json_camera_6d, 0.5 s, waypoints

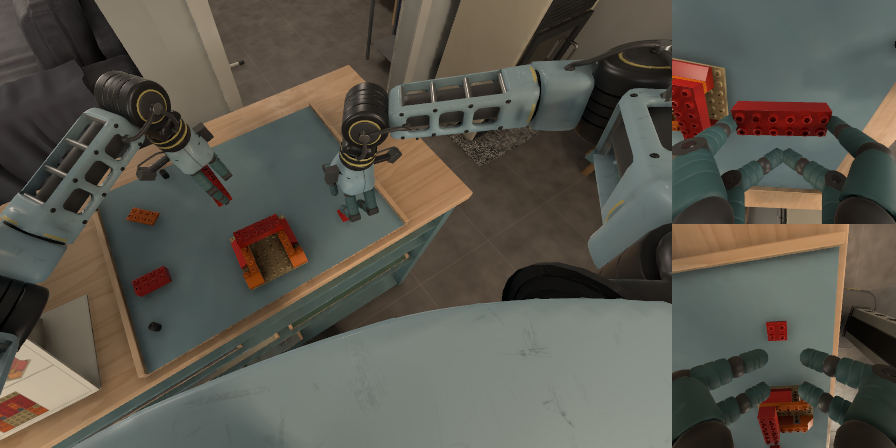R 21 -45 618, -10 49 87, 41 81 -41, 27, tips 19 -21 109, 19 22 109, -19 21 109, -19 -21 109. L -245 -99 623, 15 32 93, -63 -70 34, 88, tips 19 50 131, 19 -55 131, -19 -6 124, -19 5 124. Base. Head -19 63. Camera 1446, 0 -45 -89
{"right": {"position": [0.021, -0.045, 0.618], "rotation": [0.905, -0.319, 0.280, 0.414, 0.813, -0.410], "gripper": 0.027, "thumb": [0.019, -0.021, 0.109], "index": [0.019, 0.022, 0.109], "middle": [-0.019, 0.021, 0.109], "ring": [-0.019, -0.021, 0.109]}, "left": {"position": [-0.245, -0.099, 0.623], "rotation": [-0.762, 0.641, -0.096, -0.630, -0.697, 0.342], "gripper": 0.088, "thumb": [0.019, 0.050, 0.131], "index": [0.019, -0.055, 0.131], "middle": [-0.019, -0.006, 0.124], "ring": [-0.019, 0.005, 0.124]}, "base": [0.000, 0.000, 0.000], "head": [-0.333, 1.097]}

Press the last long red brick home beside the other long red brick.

{"right": {"position": [0.021, -0.045, 0.618], "rotation": [0.905, -0.320, 0.280, 0.414, 0.813, -0.410], "gripper": 0.026, "thumb": [0.019, -0.021, 0.109], "index": [0.019, 0.021, 0.109], "middle": [-0.019, 0.021, 0.109], "ring": [-0.019, -0.020, 0.109]}, "left": {"position": [-0.189, -0.037, 0.587], "rotation": [-0.956, -0.090, 0.278, 0.210, -0.872, 0.443], "gripper": 0.074, "thumb": [0.019, 0.015, 0.126], "index": [0.019, 0.001, 0.119], "middle": [-0.019, 0.003, 0.119], "ring": [-0.019, -0.003, 0.120]}, "base": [0.000, 0.000, 0.000], "head": [-0.332, 1.097]}
